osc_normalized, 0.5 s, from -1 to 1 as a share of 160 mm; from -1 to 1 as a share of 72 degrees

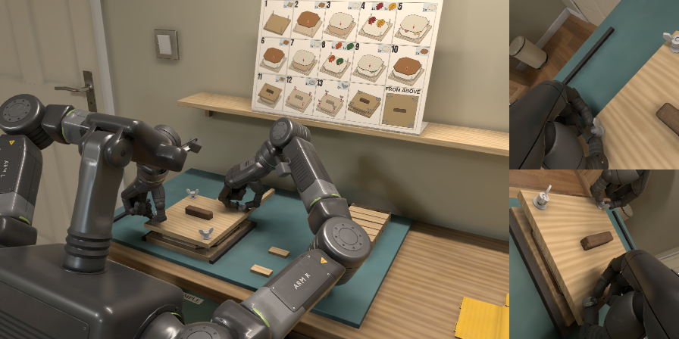R 600 5 63, 12 12 -98, -50 86 5, 6, tips 17 32 106, 18 62 108, 7 43 75, -10 40 66, -21 39 60. L 450 146 62, -2 -14 -99, -26 -96 14, 6, tips 17 -32 106, 18 -62 107, 6 -44 74, -10 -40 66, -21 -39 59. Base. Camera -238 -512 578, 80 46 -39, 49 -87 -1

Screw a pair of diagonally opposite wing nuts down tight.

[0.005, -0.011, -0.002, 0.062, 0.065, -0.528, 1.00, 0.000, 0.024, -0.002, 0.008, -0.021, 0.002, 0.000, 0.000, 0.000, 0.000, 0.000, 0.000, 0.000, 0.000, 0.000, 0.012, 0.006, -0.002, -0.013, -0.074, -0.568, 1.00, 0.004, -0.028, -0.001, 0.000, 0.032, 0.000, 0.000, 0.000, 0.000, 0.000, 0.000, 0.000, 0.000, 0.000, 0.000, 0.000, 0.000, 0.000]
